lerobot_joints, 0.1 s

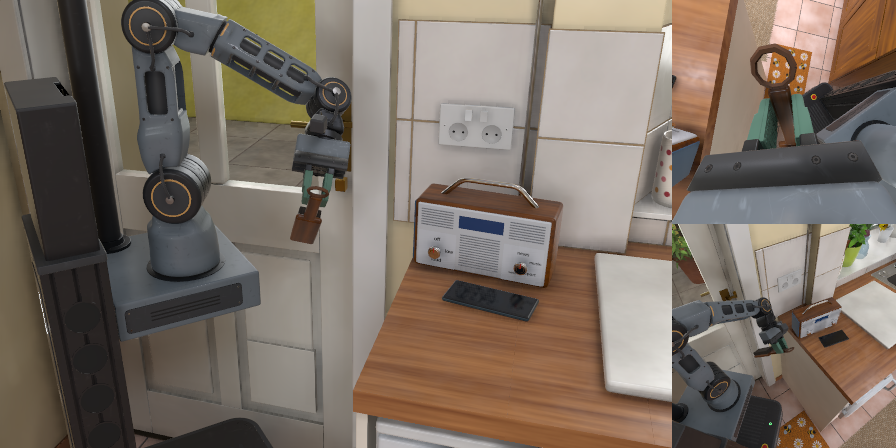R joints 30 -8 129 -44 73 -79, 239 -246 153, -42 -52 -74, -88 43 20, 21. Torso joints 466. Camera -260 -1267 602, 43 81 -40, 88 -47 -1
{"j1.pos": 29.7, "j2.pos": -8.3, "j3.pos": 129.5, "j4.pos": -43.9, "j5.pos": 73.2, "j6.pos": -78.9, "grip.pos": 23, "t1.pos": 466.4}

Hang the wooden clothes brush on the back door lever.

{"j1.pos": 14.8, "j2.pos": -12.6, "j3.pos": 135.8, "j4.pos": -45.6, "j5.pos": 76.5, "j6.pos": -72.2, "grip.pos": 0, "t1.pos": 466.5}
